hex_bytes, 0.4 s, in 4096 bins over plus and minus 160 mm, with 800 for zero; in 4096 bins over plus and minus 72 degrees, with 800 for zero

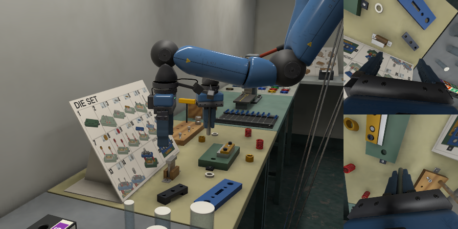R 140 353 1241, 0 100 0, -99 0 -11, 15. L -17 288 895, 0 100 0, -12 0 -99, 94. Base. Camera 450, 0 25 97, 100 0 0

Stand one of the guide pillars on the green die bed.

A6E600903800800800FFF800800800800800800000800800800
